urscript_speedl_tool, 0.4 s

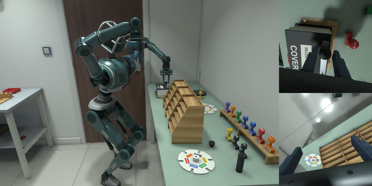R -21 179 1005, 0 100 0, 35 0 94, 110. L 232 480 1633, 1 100 0, 99 -1 -12, 33. Base. Camera 594, -1 33 94, 100 4 0

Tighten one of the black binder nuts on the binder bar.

speedl(in_tool([0.000, 0.000, 0.000, 0.00, 0.00, 0.00]), a=5) # right
rq_move(0) # right
speedl(in_tool([0.000, 0.000, 0.001, 0.00, 0.00, -1.04]), a=5) # left
rq_move(179) # left
set_base([0.000, 0.000, 0.000])
